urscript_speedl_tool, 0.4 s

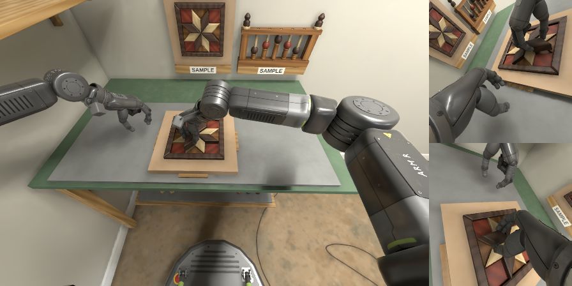R -87 438 373, -4 100 -9, -69 4 72, 31, tips 14 23 124, 24 69 125, 7 69 125, -10 43 56, -22 42 51. L -269 414 415, 0 100 0, -71 0 -70, 42, tips 15 -18 125, 24 -75 125, 7 -76 126, -10 -40 66, -21 -39 60. Base. Head 1 47. Camera 518, 0 78 62, 100 0 0

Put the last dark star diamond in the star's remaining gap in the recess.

speedl(in_tool([0.006, -0.002, 0.031, -0.06, -0.17, 0.00]), a=5) # right
rq_move(212) # right
set_thumb([0.002, 0.000, 0.000]) # right
set_index([0.000, 0.000, 0.000]) # right
set_middle([0.000, 0.000, 0.000]) # right
set_ring([0.000, 0.000, 0.000]) # right
set_little([0.000, 0.000, 0.000]) # right
speedl(in_tool([0.000, 0.000, 0.000, 0.00, 0.00, 0.00]), a=5) # left
rq_move(143) # left
set_thumb([0.000, 0.000, 0.000]) # left
set_index([0.000, 0.000, 0.000]) # left
set_middle([0.000, 0.000, 0.000]) # left
set_ring([0.000, 0.000, 0.000]) # left
set_little([0.000, 0.000, 0.000]) # left
set_base([0.000, 0.000, 0.000])
set_head([0.00, 0.00])
